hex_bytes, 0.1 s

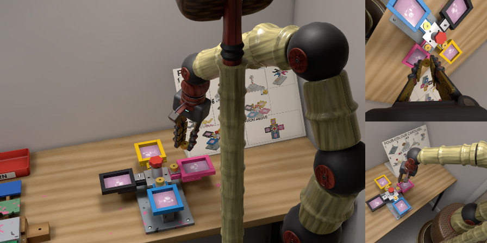R -35 880 1256, -15 96 23, -82 -26 52, 22. Camera 1059, -3 54 84, 100 5 0

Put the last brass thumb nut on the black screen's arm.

8C18D87FD8B284C7B5E73
